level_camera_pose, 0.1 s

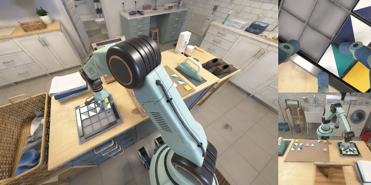R -221 563 310, 12 97 -23, -45 26 86, 61, tips 0 -48 147, 31 14 148, -30 14 148. Base. Camera 601, 0 79 61, 100 0 0
R445641327512597477455526586061t500500500i500500500m500500500 B500500500

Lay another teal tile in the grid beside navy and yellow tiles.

R446638328512597477455526586072t500504500i508507499m491507499
